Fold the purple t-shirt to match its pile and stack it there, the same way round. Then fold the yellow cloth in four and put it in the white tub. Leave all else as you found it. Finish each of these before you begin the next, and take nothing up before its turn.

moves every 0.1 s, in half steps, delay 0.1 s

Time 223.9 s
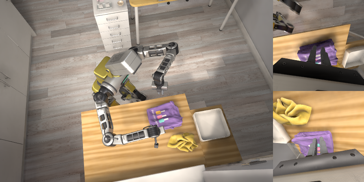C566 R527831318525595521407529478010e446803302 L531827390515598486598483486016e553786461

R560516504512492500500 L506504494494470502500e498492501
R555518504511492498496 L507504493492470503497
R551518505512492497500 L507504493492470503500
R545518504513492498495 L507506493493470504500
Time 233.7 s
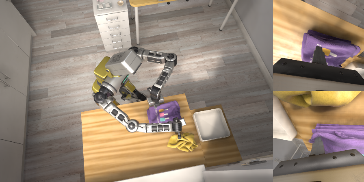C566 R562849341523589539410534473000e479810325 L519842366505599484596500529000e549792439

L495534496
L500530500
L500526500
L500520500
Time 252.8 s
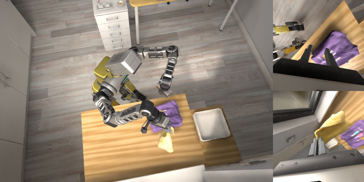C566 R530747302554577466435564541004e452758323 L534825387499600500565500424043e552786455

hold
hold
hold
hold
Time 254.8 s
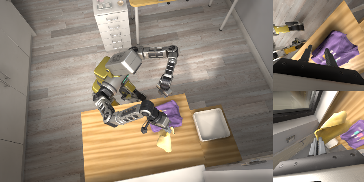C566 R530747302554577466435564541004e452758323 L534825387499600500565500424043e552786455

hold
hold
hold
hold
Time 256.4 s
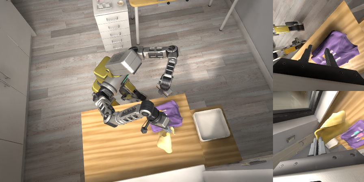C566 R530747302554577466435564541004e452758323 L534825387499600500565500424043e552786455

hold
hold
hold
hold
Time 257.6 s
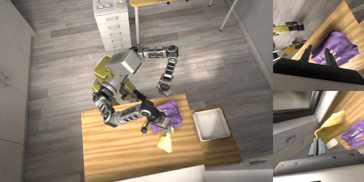C566 R530747302554577466435564541004e452758323 L534825387499600500565500424043e552786455

hold
R499500503499496498500 L500498500497500502500
R499500506499492498500 L500496500494498506500
R498500508499488498500 L500494500491498508500
R499500513499484498500 L502492499488498510500
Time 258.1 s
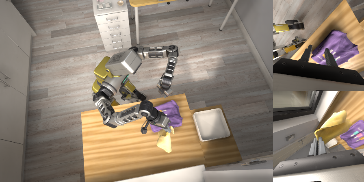C566 R530747303557576469433565536004e451758322 L534824386495600495565499424043e553787457

R499500517498478497500 L500488500484496513500
R498500518498474497500 L500486500482496516500
R497500521498472497500 L501486497481496519500
R498500523496468498500 L502486496480496520500
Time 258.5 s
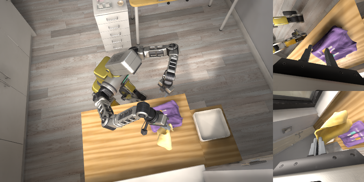C566 R529747307563575478429567523004e448761319 L534821386484597483567498426043e554791463

R498500525496466498500 L501484497477494520500
R498500525497466495500 L501484497475494521503
R498502525497468495500 L499484496476496522500
R496502524496468498500 L501484494478496521500
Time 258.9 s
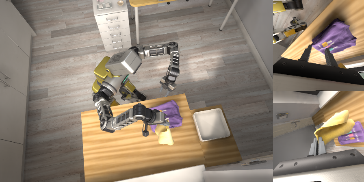C566 R529747313569572494428569501004e446764315 L534817385469588463571496430046e555796471

R496502524496468498500 L503484493477494520500
R498502525498466497500 L501484494477494520500
R499502524498466497500 L501484494478496521500
R499502524498468497500 L501484494476496522500
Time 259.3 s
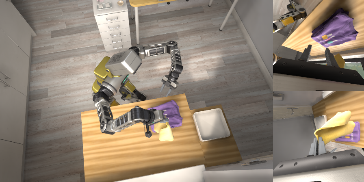C566 R528748317570571509431570484004e446766314 L534814384459576449574495433046e555802478

R498502525498468497500 L500486493475496521500
R498502525499466496500 L500486493477496520500
R496502524500466493500 L499486491478496521500
R498504525500468493500 L498486489476496522500
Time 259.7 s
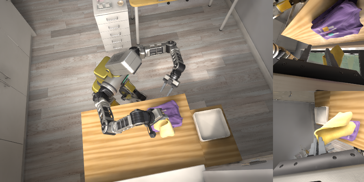C566 R528748323569568526440573467004e448769313 L534811382451559436577495437046e554809483

R498504525501468494500 L498486489475496521500
R498504525499468496500 L495484489477496520500e494524516
R498504525499468496500 L494486487478496521500e494522516
R498504525501468494500 L496486486478496521500e493528512
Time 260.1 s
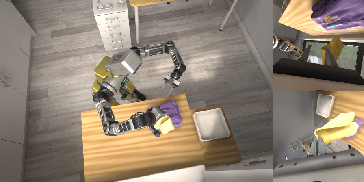C566 R527749329562565543454575453004e450771313 L533807379445535424580497440046e552814487

R499506524501468494500 L497486488477496520500
R498506523499470496500 L494488487479498519500
R500504522499474496500 L494490487480498518500
R498502518499476496500 L495490489484498515500
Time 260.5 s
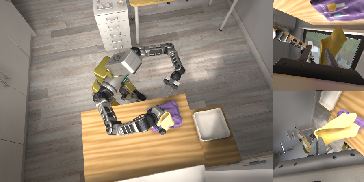C566 R527750334555563555467577445004e454773314 L533805377443517420581498442046e551822487

R498504516499480496500 L496492491486498511500
R499504513501484497500 L497492492488498510500
R499502510501488497500 L498496494491498508500
R500500507501492497500 L498496497494498506500
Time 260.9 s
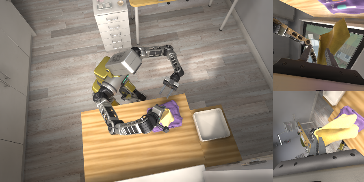C566 R526751336549562562476577442004e456773315 L532803375443506418582500443046e550826487

R501500504499494498500 L498498497
L499500498498500501500
R500500500500500500500
hold
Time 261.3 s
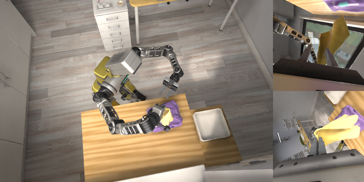C566 R526751337548562563477577441004e457773315 L532803375444503417583500444046e549827486

hold
hold
hold
hold
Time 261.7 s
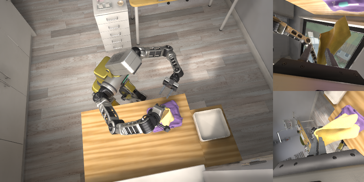C566 R526751337548562563477577441004e457773315 L532803375444503417583500444046e549827486

hold
hold
hold
hold
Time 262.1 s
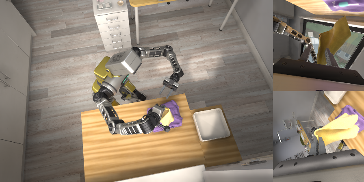C566 R526751337548562562477577441004e457773315 L532803375444503417583500444046e549827486

hold
hold
hold
hold
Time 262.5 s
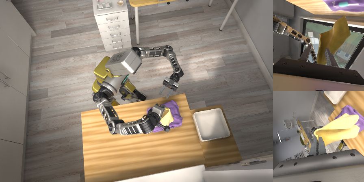C566 R526751337548562562477577441004e457773315 L532803375444503417583500444046e549827486

hold
hold
hold
hold
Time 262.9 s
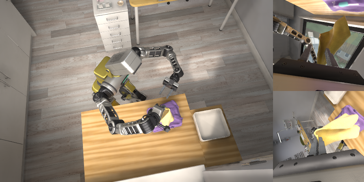C566 R526751337548562562477577441004e457773315 L532803375444503417583500444046e549827486

hold
hold
hold
hold
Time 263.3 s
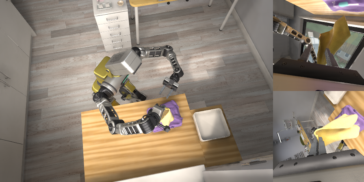C566 R526751337548562562477577441004e457773315 L532803375444503417583500444046e549827486

hold
hold
hold
hold
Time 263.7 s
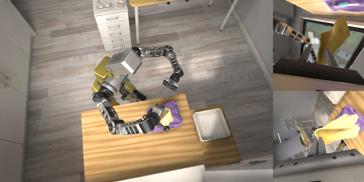C566 R526751337548562562477577441004e457773315 L532803375444503417583500444046e549827486

hold
hold
hold
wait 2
L492504484497500502500
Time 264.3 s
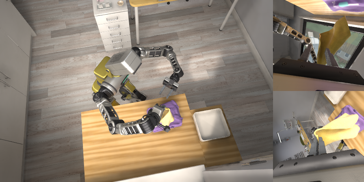C566 R526751337548562562477577441004e457773315 L532803375444503417583500444046e549827486

L482508464493500504500
L471510448492500505500
L464508437490500507500
L462506434488500508500
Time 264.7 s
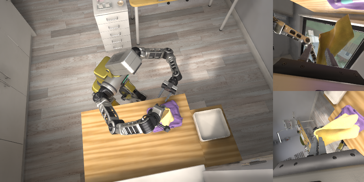C566 R526751337548562562477577441004e457773315 L527805366443497418582500443046e550832477

L460502435489500509500
L460498435493500507500
L461494437495500503500
L467492450497498502500
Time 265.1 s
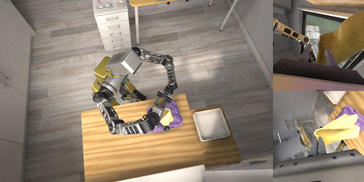C566 R526751337548562562477577441004e457773315 L519805352443489418582500443046e549836462

L475494466497498502500
L489496483
L497500495
hold
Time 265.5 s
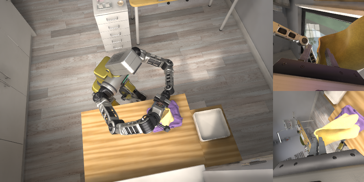C566 R526751337548562562477577441004e457773315 L514804345444486418583500444046e548836458

L500500500500500500481
hold
hold
hold
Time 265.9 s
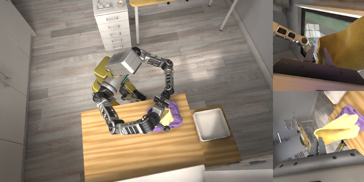C566 R526751337548562562477577441004e457773315 L514804345444486418583500444027e548836458

L500500500500500500473
hold
hold
hold
